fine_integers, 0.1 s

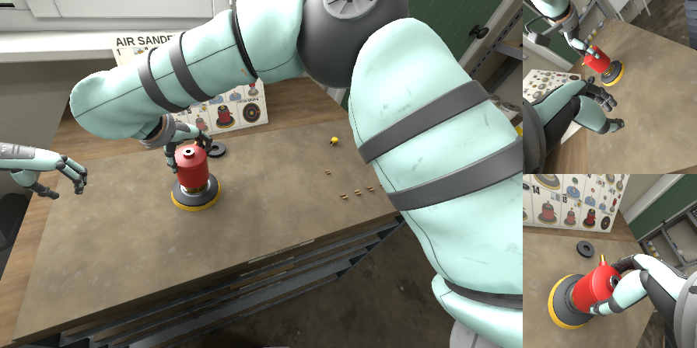R 558 -29 133, 0 0 -100, 50 -87 0, 65, tips 13 2 105, 20 80 106, 5 79 105. L 549 200 120, 0 0 -100, -17 98 0, 24, tips 13 -21 105, 20 -58 105, 6 -57 105. Base. Head -21 36. Camera 196 -30 475, 60 -29 -74, -35 -93 9
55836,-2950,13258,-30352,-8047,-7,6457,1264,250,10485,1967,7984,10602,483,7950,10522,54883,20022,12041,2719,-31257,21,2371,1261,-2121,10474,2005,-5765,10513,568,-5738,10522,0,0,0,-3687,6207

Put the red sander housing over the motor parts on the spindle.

55827,-2903,12202,-30354,-8046,-9,4986,1394,3336,10087,1865,6663,10699,494,6192,10312,54893,20017,12029,2718,-31255,18,2330,1276,-2149,10432,1998,-5703,10502,564,-5722,10515,0,10,2,-3684,6207
